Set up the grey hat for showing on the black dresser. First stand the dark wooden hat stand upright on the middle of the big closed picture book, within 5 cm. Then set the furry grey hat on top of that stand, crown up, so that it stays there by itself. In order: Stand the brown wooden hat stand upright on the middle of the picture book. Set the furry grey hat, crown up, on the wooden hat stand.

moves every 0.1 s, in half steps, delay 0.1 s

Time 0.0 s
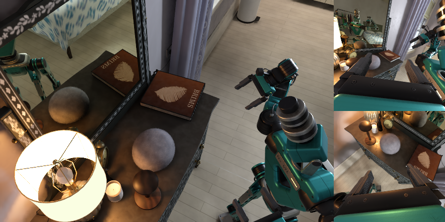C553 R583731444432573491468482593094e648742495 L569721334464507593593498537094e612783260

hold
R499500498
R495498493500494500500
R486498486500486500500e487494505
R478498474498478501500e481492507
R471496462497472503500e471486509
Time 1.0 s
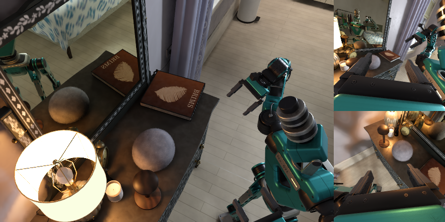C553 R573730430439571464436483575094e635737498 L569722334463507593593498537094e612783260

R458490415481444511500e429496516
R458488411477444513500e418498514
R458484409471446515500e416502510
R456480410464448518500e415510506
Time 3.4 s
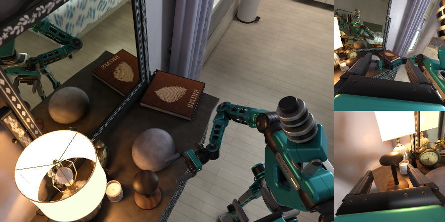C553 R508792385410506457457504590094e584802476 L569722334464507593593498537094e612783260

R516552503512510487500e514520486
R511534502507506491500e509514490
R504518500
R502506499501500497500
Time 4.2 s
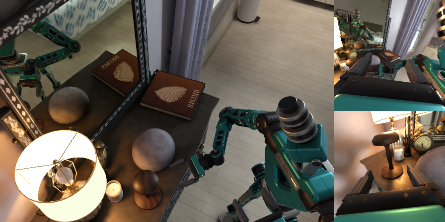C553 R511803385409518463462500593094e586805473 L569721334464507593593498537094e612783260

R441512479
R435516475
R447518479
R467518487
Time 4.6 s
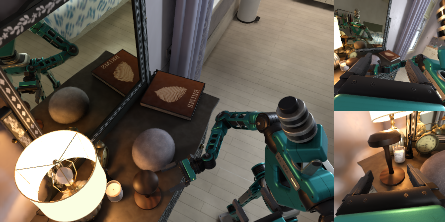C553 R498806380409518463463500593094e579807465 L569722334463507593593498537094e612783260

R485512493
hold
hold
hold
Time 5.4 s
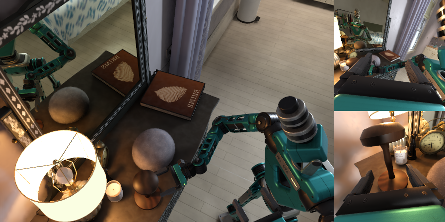C553 R488809376409517463463500593082e575808459 L569722334463507593593498537094e612783260

R442508477
R453504481
R465502487
R475500490
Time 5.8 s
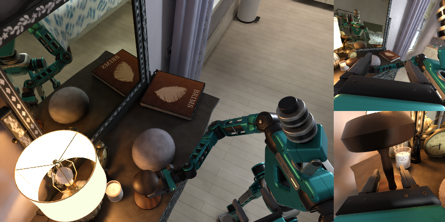C553 R477811371409517463463500593051e569807452 L569721334463507593593498537094e612783260

R487500494
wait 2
R500500500500500500460
R500500500500500500460
R500500500500500500460
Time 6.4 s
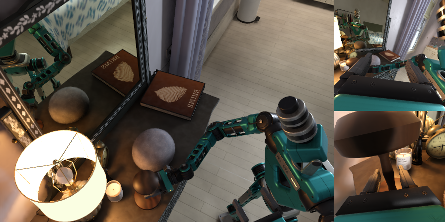C553 R475811371409518463462500593051e568807451 L569721334464507593593498537094e612783260

hold
R500500500500500500460
hold
hold
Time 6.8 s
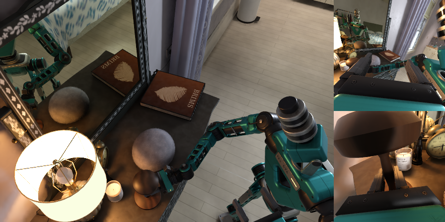C553 R475811370409517463462500593028e568807451 L569721334464507593593498537094e612783260

hold
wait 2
R501480502
R500458504
R502432510
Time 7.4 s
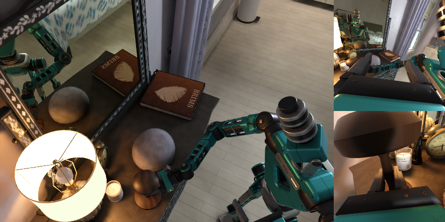C553 R475808371409518463462500593028e566805452 L568722334464507593593498537094e612784260

R506426515
R504436516e489478515
R502456512e495488508
R502478506e496492506
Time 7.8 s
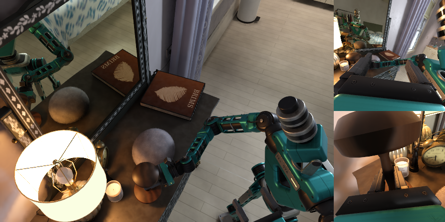C553 R476795374409518463462500593028e564800456 L568721334464507593593498537094e612783260

hold
R500496500
hold
R501494502500502500500
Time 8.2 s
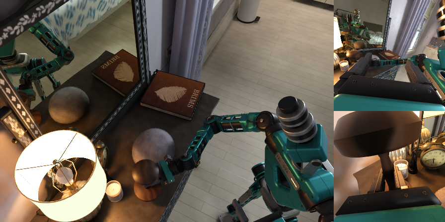C553 R476793374409518463462500593028e563800456 L568722334464507593593498537094e612783260

R500480517500508500500
R498458535499514503500
R495438555499522503500
R495424568500528500500
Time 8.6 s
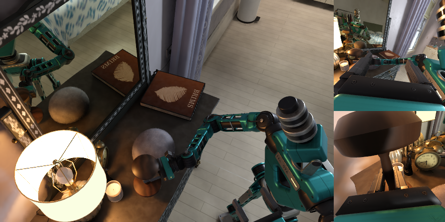C553 R475785382405517473473500596027e562798458 L568721334464507593593498537094e612783260

R496416576500532500500
R496416581500532500500
R496424587500532500500
R497434595500534500500
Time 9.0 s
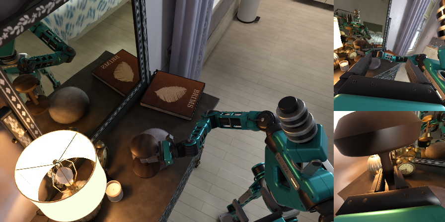C553 R474768400402518496496500600027e559791460 L568722334464507593593498537094e612783260

R500448603501534502500e498480518
R503460610501534502500
R506476613500534500500
R507488617500532500500
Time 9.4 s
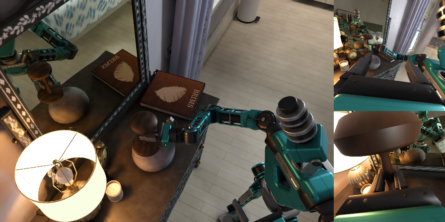C553 R474759423404517521522501598027e560787466 L568722334464507593593498537094e612783260

R509500616502530499500
R510506614502528499500
R512514613500526500500
R514522612500526500500
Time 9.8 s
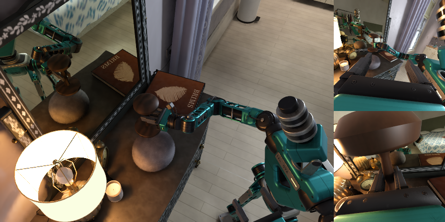C553 R476761449411518541542500591027e567783478 L568722334464507593593498537094e612783260

R517528609500524500500e550488548
R520530606501522502500
R521534603500520500500
R523536602500520500500
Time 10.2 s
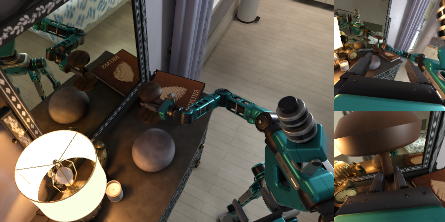C553 R480768473419517556557501582027e578778488 L568721334464507593593498537094e612783260

R527538601502520499500
R529540600502520499500
R531536593500518500500e538450528
R531534582500514500500e539486518
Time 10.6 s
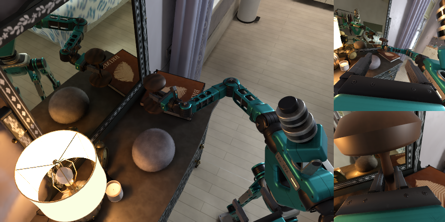C553 R485777495427517567568500574027e588768496 L568721334464507593593498537094e612783260

R535534581500514500500e543528507
R544534590500516500500e551552500
R554528593500516500500
R562522592500516500500
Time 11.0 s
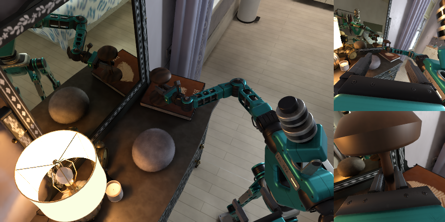C553 R494785514435518574575500566027e600777497 L568721334464507593593498537094e612783260

R566514586502516499500
R568508579503514501500
R560504563501512502500
R545500545500508500500
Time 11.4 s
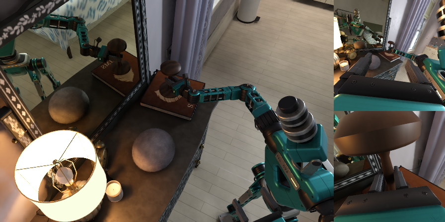C553 R508788532443517580581500558027e612784496 L569721334464507593593498537094e612783260

R524498523500504500500
R509498507
R502498499
hold
